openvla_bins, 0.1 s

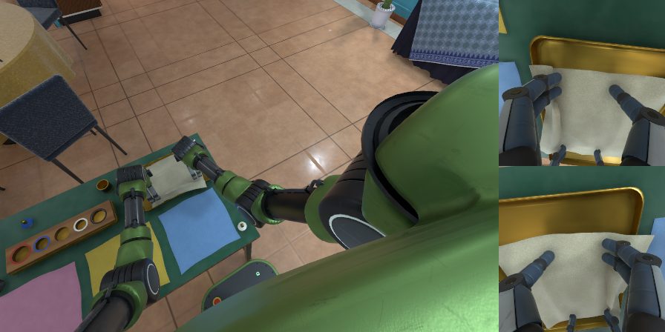R -253 16 1004, 4 55 83, 52 70 -49, 70, tips 0 -50 144, 12 37 146, -12 37 146. L -412 108 952, 3 55 84, -52 -70 48, 70, tips 0 50 144, 12 -37 147, -12 -38 147. Base. Head -32 60. Camera 902, 0 -50 -87

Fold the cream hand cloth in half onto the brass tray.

128 128 128 128 128 128 108 128 135 127 128 124 127 128 124 127 128 127 129 128 128 128 123 128 118 128 128 132 127 128 132 127 128 128 128 128 128
